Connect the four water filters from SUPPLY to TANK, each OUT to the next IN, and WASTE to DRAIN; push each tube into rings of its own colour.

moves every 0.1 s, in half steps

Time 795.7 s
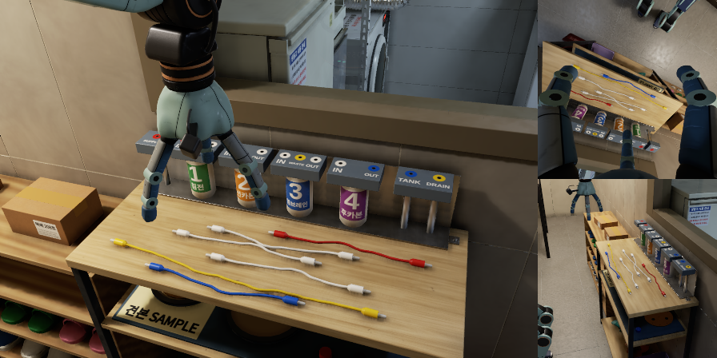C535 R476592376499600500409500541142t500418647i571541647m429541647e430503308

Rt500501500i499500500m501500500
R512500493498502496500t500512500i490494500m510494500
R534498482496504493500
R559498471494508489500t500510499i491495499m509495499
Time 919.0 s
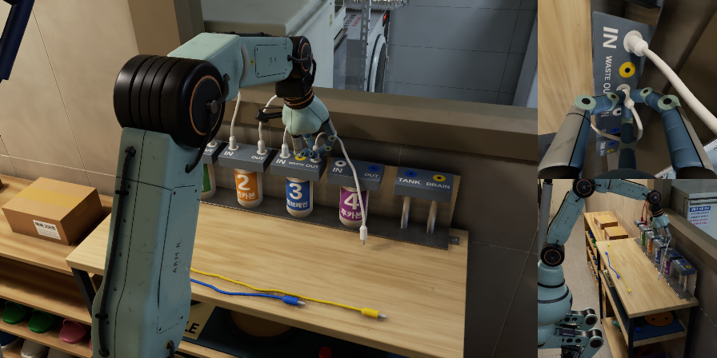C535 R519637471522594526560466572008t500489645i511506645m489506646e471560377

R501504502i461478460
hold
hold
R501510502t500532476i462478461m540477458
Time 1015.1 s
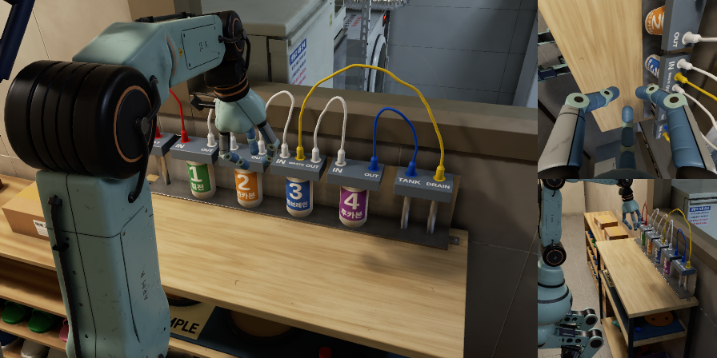C535 R488621440516597517582478553028t500478647i519511647m481511647e459549345

R496494488490492498500
R499498494
R499500498
hold
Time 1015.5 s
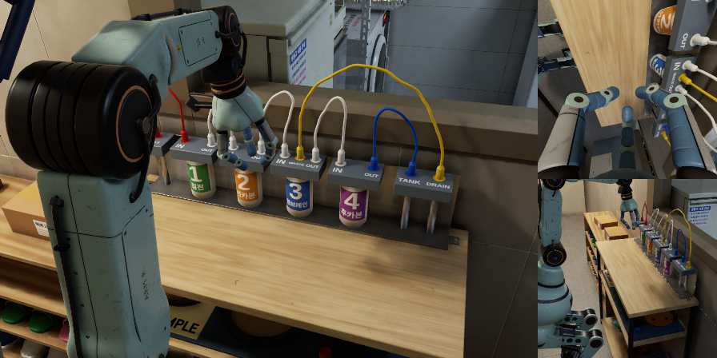C535 R487619437516598512579480558028t500478647i519511647m481511647e459549345

hold
R520504508502492499500i499500500
R541508517501484497500
R560514527501478497500
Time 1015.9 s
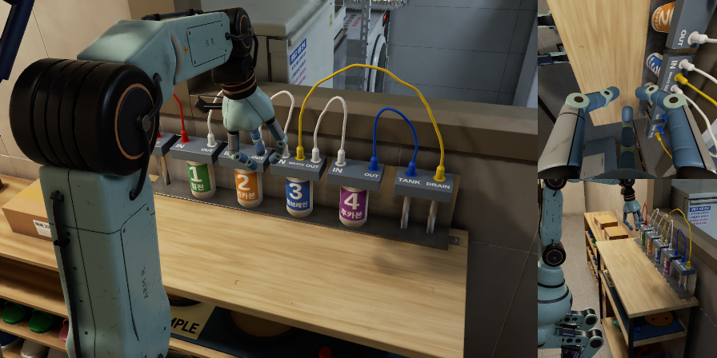C535 R493621440516598514574479564028t500478647i519511647m481511647e459550347

R574518533504472498500
R582518536504470498500
R582516536503468496500
R582516536504468495500
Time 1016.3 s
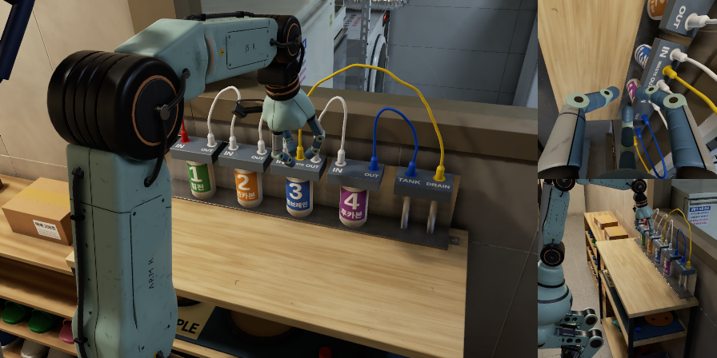C535 R511624448513597519556476579028t500478647i518511647m481511647e462552358

R579516535504470495500
R576518532503470496500
R571520533503472496500
R552520529503478496500
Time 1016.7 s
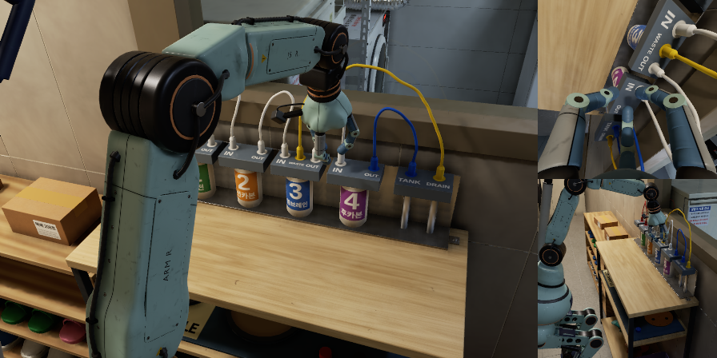C535 R527629455510597524538474589028t500478647i518511647m481511647e470556368

R531520524503484496500
R516514517502490499500
R505508509502496499500
hold
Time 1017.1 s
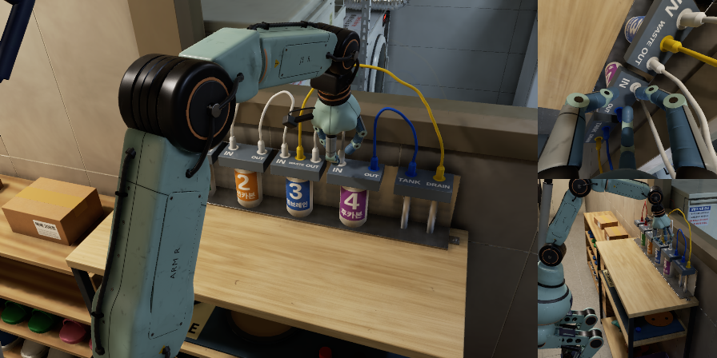C535 R530631459510596526532472591028t500478647i518511647m481511647e473559372

hold
R500500500
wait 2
R505504513
R510508528
